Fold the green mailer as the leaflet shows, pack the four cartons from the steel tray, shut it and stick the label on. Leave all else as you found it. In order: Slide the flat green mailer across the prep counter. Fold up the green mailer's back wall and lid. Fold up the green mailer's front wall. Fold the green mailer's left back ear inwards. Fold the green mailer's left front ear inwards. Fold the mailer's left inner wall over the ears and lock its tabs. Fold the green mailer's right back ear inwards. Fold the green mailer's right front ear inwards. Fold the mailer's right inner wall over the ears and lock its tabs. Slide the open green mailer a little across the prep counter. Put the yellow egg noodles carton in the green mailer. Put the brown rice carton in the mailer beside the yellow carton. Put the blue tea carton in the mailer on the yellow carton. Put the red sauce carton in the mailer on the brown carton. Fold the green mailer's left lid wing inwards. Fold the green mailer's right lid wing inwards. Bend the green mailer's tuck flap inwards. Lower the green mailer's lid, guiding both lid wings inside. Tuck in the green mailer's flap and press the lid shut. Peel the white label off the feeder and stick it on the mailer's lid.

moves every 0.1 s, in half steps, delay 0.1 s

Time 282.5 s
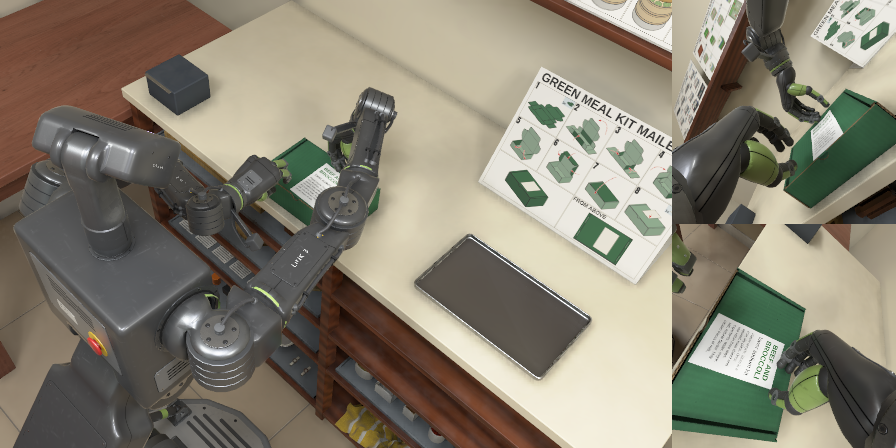C549 R519785535513597481444523579029t515524625i521568625m504569625r488570622l473572609e511733455 L482774514524574563438562452018t515469625i524436625m506436625r490460566l479461560e409773529

R505506496
hold
R503502497i499506501
R498494496
R492490490
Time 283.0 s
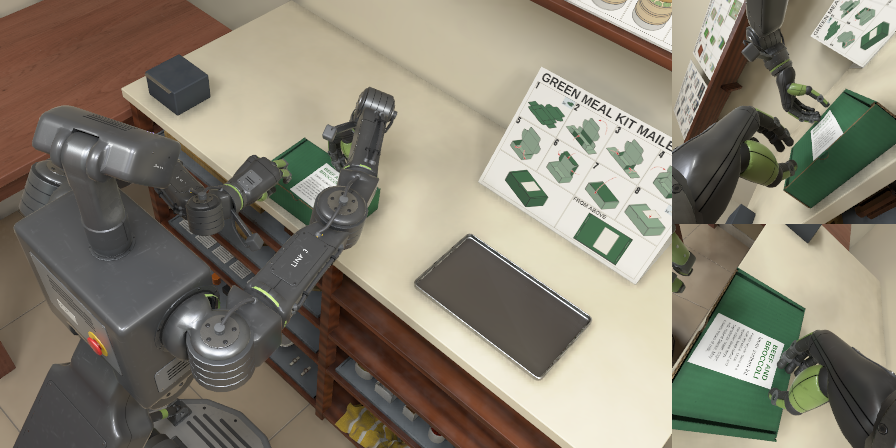C549 R519784535513597480444524579030t515524625i520569626m504569626r488570622l473572609e511733455 L482774514524574563438562452018t515469625i524436625m506436625r490460566l479461560e409773529

R482492484i500504500
R480498478i501498500
R486504482i501496499
R493506490
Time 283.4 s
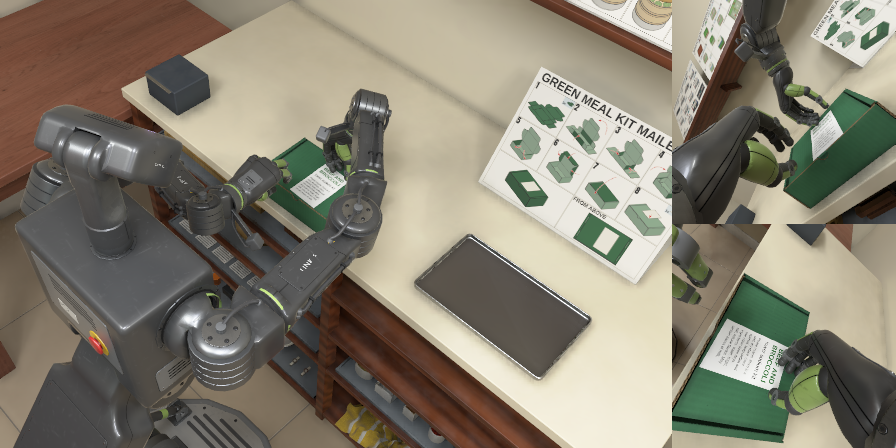C549 R516784533514597480445524580032t515524625i521573626m504569626r488570622l473572609e517734451 L482774514524574563438562452018t515469625i524436625m506436625r490460566l479461560e409773529

hold
Ri500499500
hold
hold
R494500492
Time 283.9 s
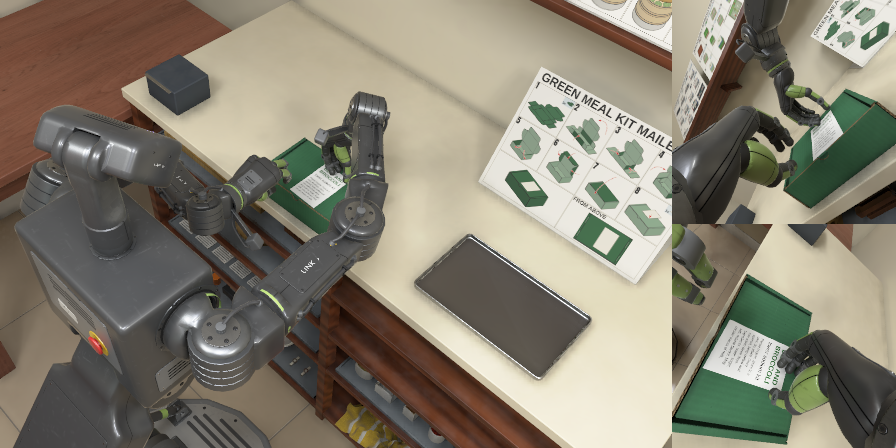C549 R515785533514597480445524580030t515524625i521569625m504569625r488570622l473572609e518734450 L482774514524574563438562452018t515469625i524436625m506436625r490460566l479461560e409773529

R485502480
R477504471m500501500
R476504469
R476502469
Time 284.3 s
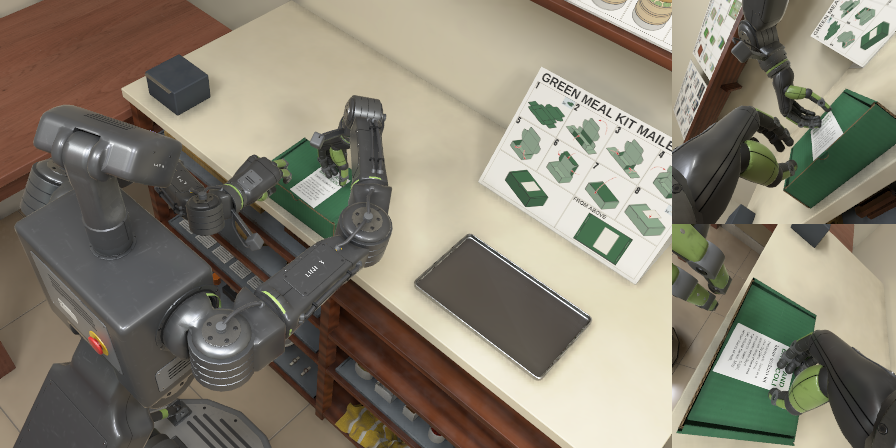C549 R512785529514597481445524580029t515524625i521568625m504569625r488570622l473572609e524735445 L482774514524574563438562452018t515469625i524436625m506436625r490460566l479461560e409773529

R474502470i500502501
R474504470
R474504470i501503501
R474504470m500501500
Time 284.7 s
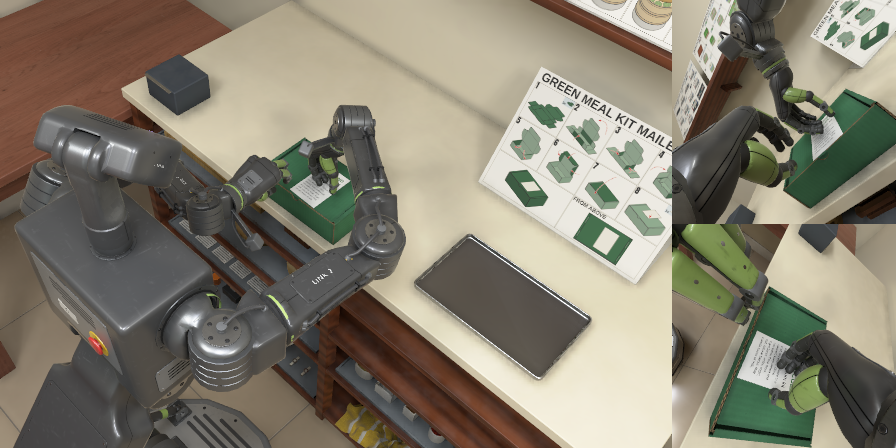C549 R507785523514597481445524580029t515524625i520567625m504569625r488570622l473572609e528736440 L482774514524574563438562452018t515469625i524436625m506436625r490460566l479461560e409773529

R474504470
R474504470i501504500
R474504470
R479504476
